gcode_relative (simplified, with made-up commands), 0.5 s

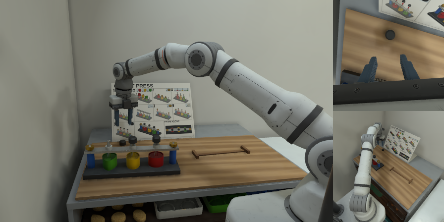R 655 438 136, 8 3 -100, 30 -96 0, 46. Base. Camera -292 488 469, 93 -24 -29, -24 -97 3

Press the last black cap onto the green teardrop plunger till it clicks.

G91 G1 X29.8 Y3.9 Z-55.3 A0.2 B-1.0 C-0.1 S45.7
